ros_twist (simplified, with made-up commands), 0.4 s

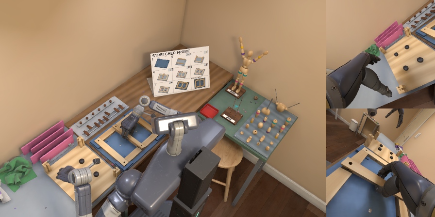R 427 -131 28, -6 26 -96, 1 97 26, 23, tips 15 28 124, 24 65 125, 6 66 125, -10 42 56, -22 42 51. L 348 321 203, 0 0 -100, -100 0 0, 96, tips 15 12 123, 21 -106 124, 4 -106 125, -13 -107 122, -28 -104 102. Base. Camera -335 659 1571, 37 -54 -76, -76 -64 9

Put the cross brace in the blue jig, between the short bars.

right_twist: {linear: {x: 0.007, y: -0.004, z: -0.010}, angular: {x: 0.00, y: -0.07, z: -0.02}}
right_gripper: {position: 0.008}
right_thumb: {thumb_x: 0.000, thumb_y: 0.000, thumb_z: 0.000}
right_index: {index_x: 0.000, index_y: 0.000, index_z: 0.000}
right_middle: {middle_x: 0.000, middle_y: 0.000, middle_z: 0.000}
right_ring: {ring_x: 0.000, ring_y: 0.000, ring_z: 0.000}
right_little: {little_x: 0.000, little_y: 0.000, little_z: 0.000}
left_twist: {linear: {x: 0.000, y: 0.000, z: 0.000}, angular: {x: 0.00, y: 0.00, z: 0.00}}
left_gripper: {position: 0.096}
left_thumb: {thumb_x: 0.000, thumb_y: 0.000, thumb_z: 0.000}
left_index: {index_x: 0.000, index_y: 0.000, index_z: 0.000}
left_middle: {middle_x: 0.000, middle_y: 0.000, middle_z: 0.000}
left_ring: {ring_x: 0.000, ring_y: 0.000, ring_z: 0.000}
left_little: {little_x: 0.000, little_y: 0.000, little_z: 0.000}
cmd_vel: {linear: {x: 0.000, y: 0.000}, angular: {z: 0.000}}
